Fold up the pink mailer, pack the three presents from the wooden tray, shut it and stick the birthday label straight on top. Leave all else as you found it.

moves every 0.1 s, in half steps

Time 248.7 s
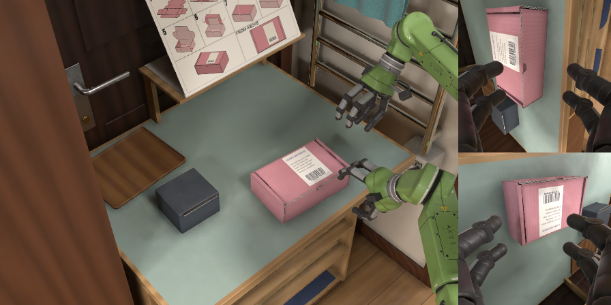C545 R569742516451581467433441454070t519457647i518543647m482542647r482458647e639699470 L563753469460569560539572443069t518543647i518458647m482457647r482543647e588714355

hold
hold
hold
hold
R504496497
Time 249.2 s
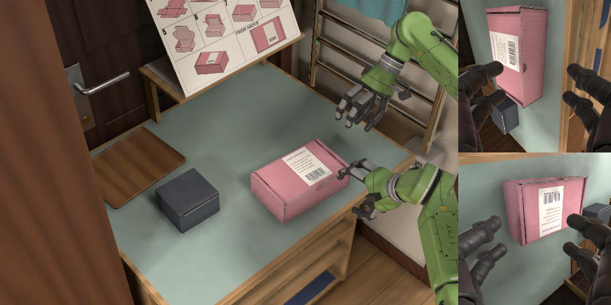C545 R569742516451581467433441454070t519457647i518543647m482542647r482458647e638698471 L563753469460570559539572443069t518543647i518458647m482457647r482543647e588714355

hold
hold
hold
hold
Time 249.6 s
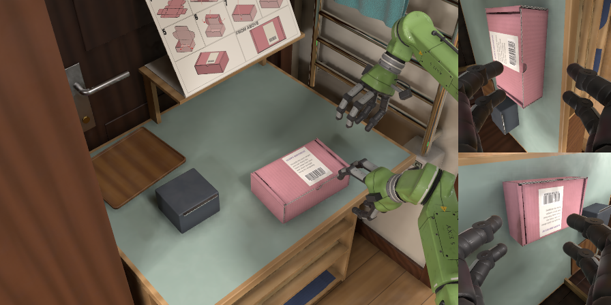C545 R569741516451581467433441454070t519457647i518543647m482542647r482458647e639698471 L563753469460569559539572443069t518543647i518458647m482457647r482543647e588714355

hold
hold
hold
hold
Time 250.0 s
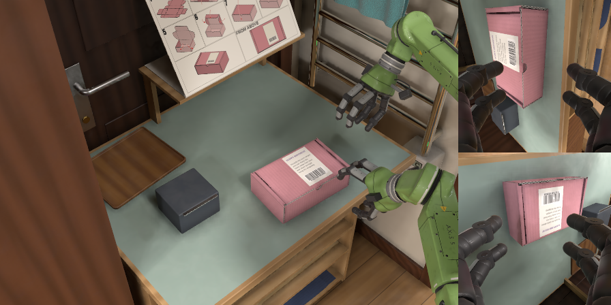C545 R569741516451581467433441454070t519457647i518543647m482542647r482458647e639698471 L563753469460569559539572443069t518543647i518458647m482457647r482543647e588714355

done
